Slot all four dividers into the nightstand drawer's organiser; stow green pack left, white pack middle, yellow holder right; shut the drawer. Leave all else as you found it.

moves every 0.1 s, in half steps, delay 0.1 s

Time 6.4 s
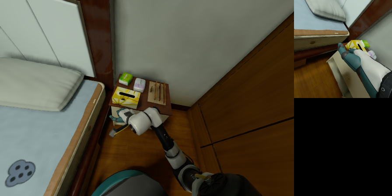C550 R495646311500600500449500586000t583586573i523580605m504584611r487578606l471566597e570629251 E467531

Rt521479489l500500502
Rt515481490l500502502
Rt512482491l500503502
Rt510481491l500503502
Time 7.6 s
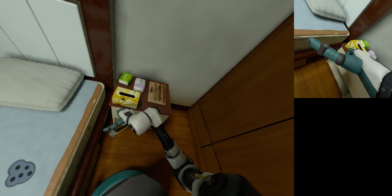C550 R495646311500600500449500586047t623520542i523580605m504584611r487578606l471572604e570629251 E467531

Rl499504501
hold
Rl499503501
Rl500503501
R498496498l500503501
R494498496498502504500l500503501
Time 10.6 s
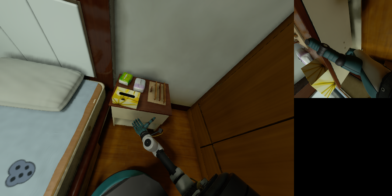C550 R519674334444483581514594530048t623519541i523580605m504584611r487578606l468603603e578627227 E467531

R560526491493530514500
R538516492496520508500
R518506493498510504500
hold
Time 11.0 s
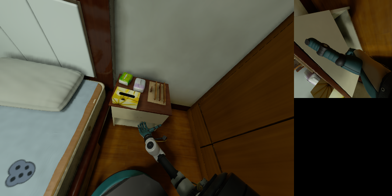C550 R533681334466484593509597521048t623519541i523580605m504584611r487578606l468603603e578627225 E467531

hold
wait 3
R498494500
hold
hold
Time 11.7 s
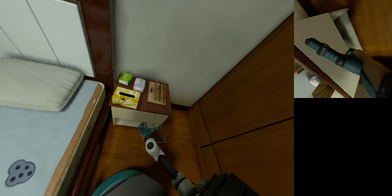C550 R533681333467484593509597520048t623519541i523580605m504584611r487578606l468603603e578627224 E467531

R500496500
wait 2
R528516491496510504500
R557534481490520508500
R577550474487528511500
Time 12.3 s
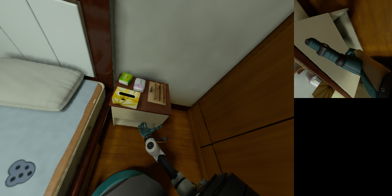C550 R535682333469484594509598519048t623519541i523580605m504584611r487578606l468603603e578627225 E467531

R583552474485530511500
R587556474485532511500
R585556474487532511500
R575550476489530511500
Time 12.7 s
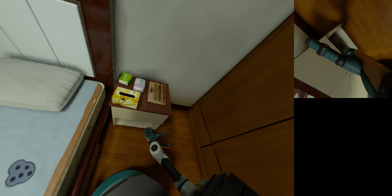C550 R554695329492494599504600506048t623519541i523580605m504584611r487578606l468603603e581626224 E467531

R563540479490524508500
R537522486494514504500
hold
hold
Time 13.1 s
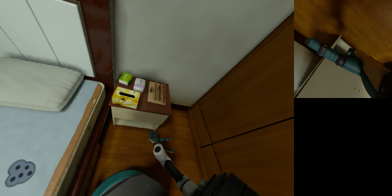C550 R565703326505499600500600501048t623519541i523580605m504584611r487578606l468603603e582625225 E467531

hold
R500502498
R502520496498500498500e500520500
R504538494e502538498
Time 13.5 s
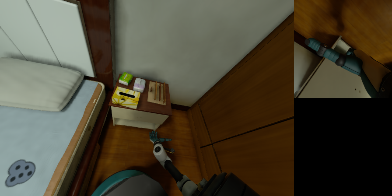C550 R566703326506500600500600500048t623519541i523580605m504584611r487578606l468603603e581626225 E467531

R502546494e506550498
R498530504e506544500
R496512506502500502500e504530502
R496496506
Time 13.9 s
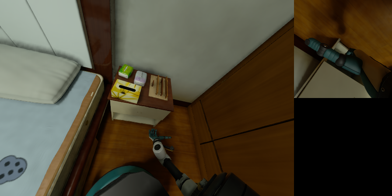C552 R572696322507501600501600499048t623519541i523580605m504584611r487578606l468603603e587618221 E467531

hold
R500494500502500500500
hold
hold
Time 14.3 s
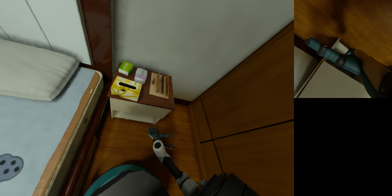C554 R573692315507500600500600500048t623519541i523580605m504584611r487578606l468603603e589616214 E467531

R502498524
R505498552500496500500
R506498570500494500500
R508500568498494500500
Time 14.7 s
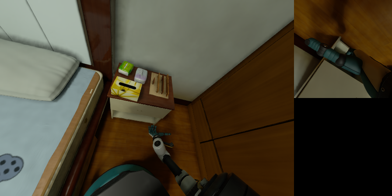C554 R573693322505500600500600500048t623519541i523580605m504584611r487578606l468603603e588617221 E467531

R506498568
R508498568
R508498566
R508496560500504500500
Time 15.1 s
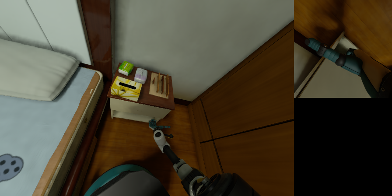C554 R574693334503500600500600500048t623519541i523580605m504584611r487578606l468603603e586618229 E467531

R505496548
R502494536500504500500
R504488524
R501478514
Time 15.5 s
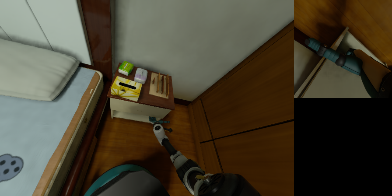C554 R574693345506500600500600500048t623519541i523580605m504584611r487578606l468603603e582620238 E467531

R500472506
R500472500
R499480490
R497486482l500498501
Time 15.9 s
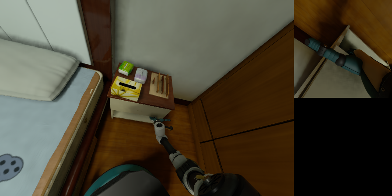C554 R575690346506501600500600499048t623519541i523580605m504584611r487578606l468605602e582620236 E467531

R494490472l500496502
R494494464500498500500l500495503
R493498448500494500500l500495503
R492498430498492500500
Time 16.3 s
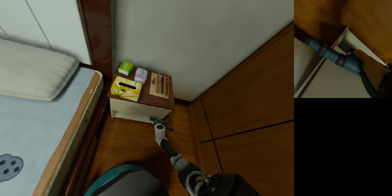C554 R574688342506500600500600500049t623519541i523582606m504584611r487580607l468602603e584619232 E467531

R491498414498490502500
R490498402498490502500l501497501
R489498392498488502500l501499500
R487498389496486502500l501501499
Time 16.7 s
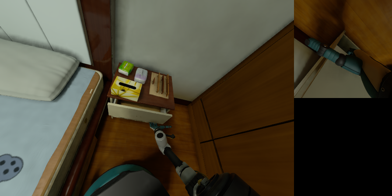C554 R573688326499498600501600502049t623519541i523581605m504584611r487580607l468600604e592614218 E467531

R487498387496486502500l502498501
R489498386496486500500l501496502
R489498388496486500500l500498501
R489498390496486500500l498499501
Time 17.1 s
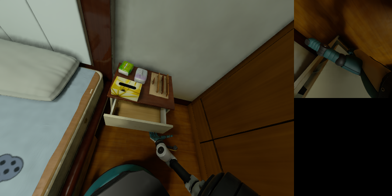C554 R571688308493499600500600501049t623519541i523581605m504584611r487581608l469600604e597609210 E467531

R490498400496486500500l498498501
R492498412496488500500
R494498430498490500500l499499500
R496498444498492500500l501499501
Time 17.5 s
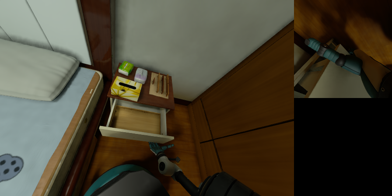C554 R570688289485499599500600501049t623519541i523581605m504584611r487581608l467599605e601602200 E467531

R497498458l503498501
R500498468l504496502
R501498478l504498501
Rl503500500
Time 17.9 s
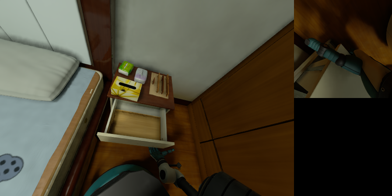C554 R569688283483498598500600502049t623519541i523581605m504584611r487581608l469599605e601600197 E467531

Rl501503499
Rl499505497
Rl496507496
R504502494r500496498l494508495
R504514504l493506496
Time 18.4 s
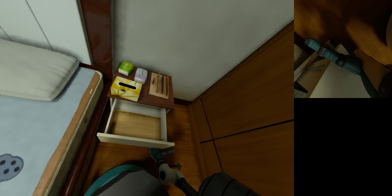C554 R569688283483498598500600502049t623519541i523581605m504584611r487581608l467606601e601601198 E467531

R504522504r500498498l499499500
R501524492r500500499l502496503
R496516468l504496503
R492504440
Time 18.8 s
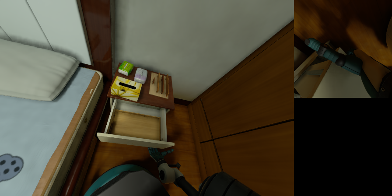C554 R570693281482500598500600500048t623519541i523580605m504584611r487578606l467604602e600602199 E467531

R512500435494500494500
R549508459487502487500
R584516491479504479500
R603516514477506477500
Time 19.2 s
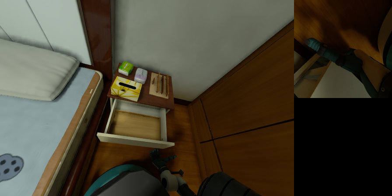C554 R576695273483507598506600494048t623519541i523580605m504584611r487579606l468603603e601599195 E467531

R608506531477510481500
R607496545479514485500
R600484558483518491500
R592474568488522499500
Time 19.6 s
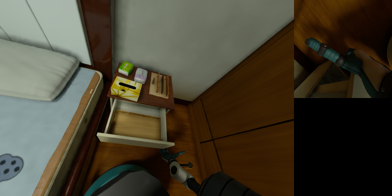C554 R599696283493524597518596478048t623519541i523580605m504584611r487579606l468603603e609595204 E467531

R583466579492526506500
R574464586497530510500
R562460592499532514500
R556458597501534518500
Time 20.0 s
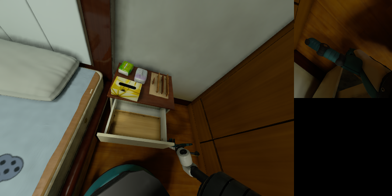C554 R613691298507528596510595471048t623519541i523580605m504584611r487579606l468603603e614593211 E467531

R549456601501536520500
R542458600501538522500
R536456598499538522500
R532454594497536522500
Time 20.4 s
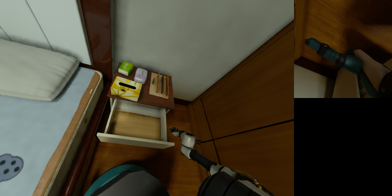C554 R622682321527532591486595471048t623519541i523580605m504584611r487579606l468603603e618589228 E467531

R528450592495536520500
R524448589493538520500
R519446585493538520500
R515444579493536520500
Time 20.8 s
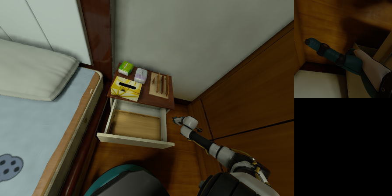C554 R627673339544541580466590472048t623519541i523580605m504584611r487579606l468603603e619584245 E467531

R513442573493536522500
R509438572493536522500
R504436564494534524500
R498432562496534526500
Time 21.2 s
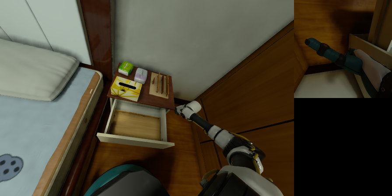C554 R628664352553551567449583477048t623519541i523580605m504584611r487579606l468603603e618581255 E467531

R496430556496532528500
R491430553498530530500
R487432547498526530500
R482436539498524528500
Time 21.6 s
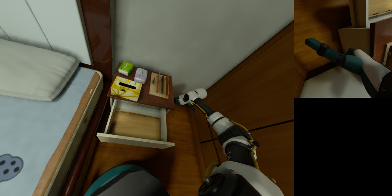C554 R626650364554566552428569488048t623519541i523580605m504584611r487579606l468603603e613577268 E467531

R484450529497516522500
hold
R498490500500502504500
R500496496
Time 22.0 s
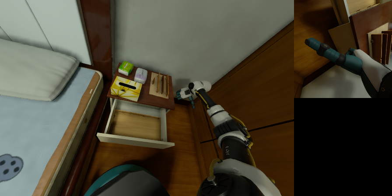C554 R623645368551572547421561492048t623519541i523580605m504584611r487579606l468603603e610577272 E467531

hold
hold
Rt497493514i500503506m500501501r500499500
Rt481480543i500510516m501506506r500489496l500492504
Rt455472563i501522518m501513511r501473484l503464505
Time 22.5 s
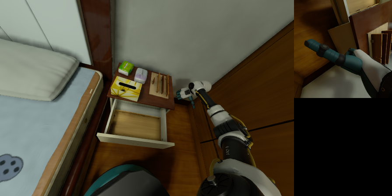C554 R623645368551572547421561492059t619511557i523584612m505586613r487576605l468602604e610577272 E467531

Rt426475563i501526510m502519512r503465473l509440486
Rt411487543i500511505m501513508r504474468l511445457
Rm501508504r503488478l503471455
Ri500498501m500503501l505495469
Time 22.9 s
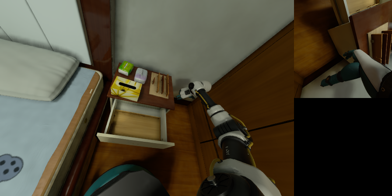C554 R623645368551572547421561492096t528486623i523605624m506604625r490542572l476537571e610577272 E467531

Rt488501500r500499494l503501491
Rt495501500l502501496 B500499500
B499492501
Rt499500500 B498480502
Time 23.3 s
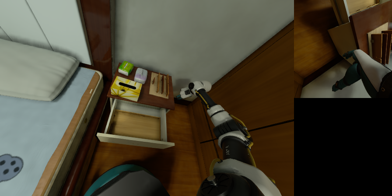C554 R624645368551572547421561492096t516488623i524606624m506606625r490541567l478538561e611577272 E467531

B497470502
B497468502
B497476502
hold
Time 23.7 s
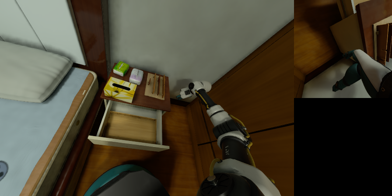C553 R624643367551573545420560494096t515488623i524606624m506606625r490541566l478539560e608574272 E467531

hold
hold
hold
hold
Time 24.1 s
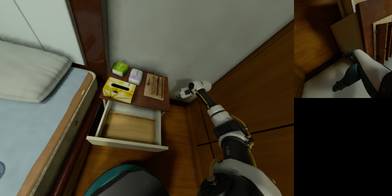C553 R621645365551572546421561493096t515488623i524606624m506606625r490541566l478539560e608577270 E467531

hold
hold
hold
hold
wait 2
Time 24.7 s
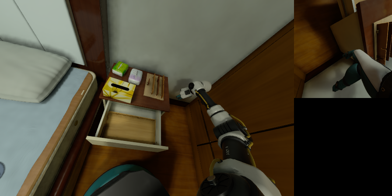C554 R621645365551572546421561493096t515488623i524606624m506606625r490541566l478539560e607577270 E467531

R494492498500500502500t500503501i500498501m500499500
R469480510499504510500t500517501i500485501m500488500
R438466525497508520500
R414452534498510526500t500513500i500488500m500488500
R405446539496512530500t500511500i500490500m500488500
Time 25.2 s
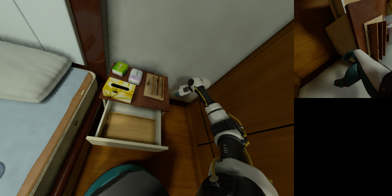C554 R610640369544579543414551495074t515504624i524591625m506594625r490541566l478539560e603579274 E467531

R401446539496512532500t500515500i500488500m500488500
R401448539494512532500t500514500i500489500m500488500
R401448539494512532500t500511500i500489500m500488500
R401450539492512533500t500509500i500488500m500488500
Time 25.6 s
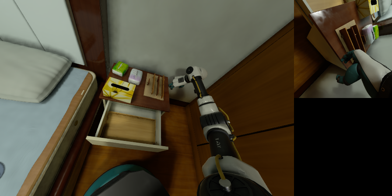C554 R590631376529589535405531501045t515518624i524578626m506580625r490541566l478539560e592582283 E467531

R397456540492512533500t500508500i500487500m500488500
R396466538490512531500t500509500i500487500m500488500
R402478533490512531500t500509500i500494500m500489500
R412490528490512529500t500503500i500495500m500495500
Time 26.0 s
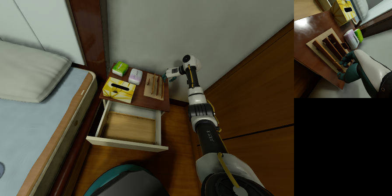C554 R571625382514595527401513506023t515527624i524564626m506567626r490541566l478539560e581582290 E467531

R441510518491510521500t500504500m500496500
R467522508495506512500t500501499i500497499m500499499l501500499
R488518501498504506500t501507498i499496498m500495498r500500498l501500498
Rt500501500i500500499m500499500r500499500l501500500
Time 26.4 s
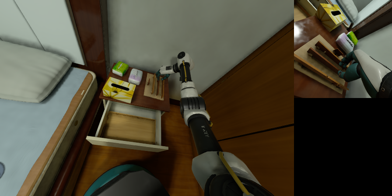C554 R560628385503598520401501512014t515532624i524560625m506562625r490541566l479539560e571580296 E467531

Ri500502501
Rr500500501l500500501
hold
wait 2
R501496492
